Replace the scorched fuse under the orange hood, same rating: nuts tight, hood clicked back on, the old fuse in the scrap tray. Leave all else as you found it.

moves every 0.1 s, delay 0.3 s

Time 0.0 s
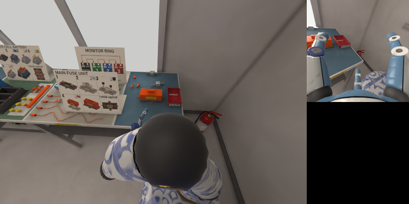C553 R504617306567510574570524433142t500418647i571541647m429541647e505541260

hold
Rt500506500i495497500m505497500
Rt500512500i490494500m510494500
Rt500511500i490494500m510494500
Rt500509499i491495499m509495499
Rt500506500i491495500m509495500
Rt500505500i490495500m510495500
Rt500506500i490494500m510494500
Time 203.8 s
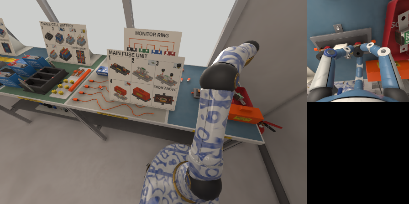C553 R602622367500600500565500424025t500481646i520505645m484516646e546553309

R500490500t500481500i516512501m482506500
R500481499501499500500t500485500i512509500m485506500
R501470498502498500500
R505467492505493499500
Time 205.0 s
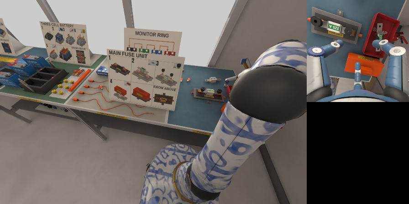C553 R611605352507594532594505465080t500452646i541524646m459524647e547537280

R515498470514477481500
R514499473512481482500
R511499479509485485500e507503465
R507499487506490490500e507504475
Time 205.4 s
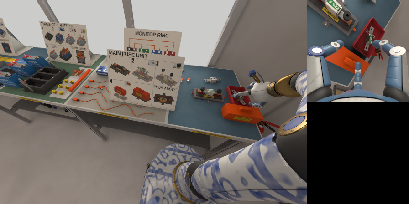C553 R618604339512582557599485500080t500452646i541524646m459524647e550532256

hold
R501500499
R500500500500500500500
hold
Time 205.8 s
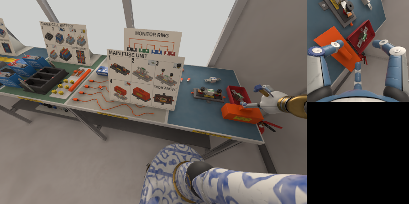C553 R622603332515570569592465516080t500452646i541524646m459524647e552533240

hold
R500507500
R501515500
R500520501
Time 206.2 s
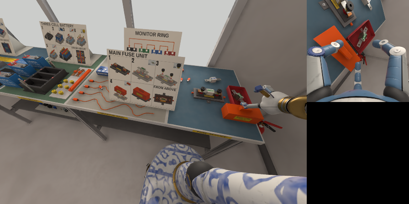C553 R622603331515570569592465516080t500452646i541524646m459524647e552534240

R500521501499499500500
R500517500
R500512500
R500506499
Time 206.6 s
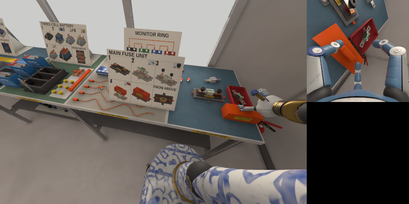C553 R622610332515570569592465516080t500452646i541524646m459524647e554533242

hold
R500500500
hold
Rt500503500i498499500m502499500
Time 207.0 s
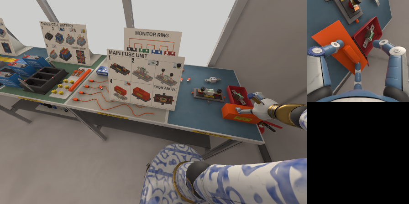C553 R622614332514571569592465517080t500452646i541524646m459524647e554533246

Rt500508500i493496500m507496500
Rt500512500i490494500m510494500
Rt500512500i490494500m510494500
Rt500510500i490494500
Rt500505499i494496499m508494498
Rt500511496i487492495m518488493
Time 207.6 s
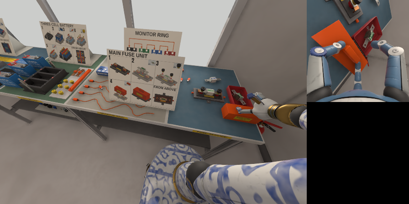C553 R622614332514571569592465517067t500459646i536521646m463521647e554533246

Rt500517493i481489491m526482488
Rt500518494i484491493m524483490
Rt500521494i488493495m524479490
Ri495497499m521477490
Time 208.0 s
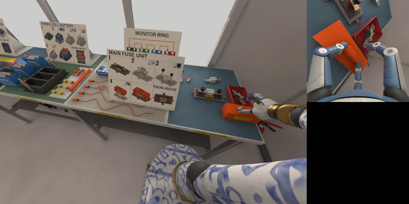C553 R622614332514571569592465517055t500463647i526515645m467521647e554533246

Rt500520494i498499500m520475490
hold
R501498500500500499500
R501488500m520473489
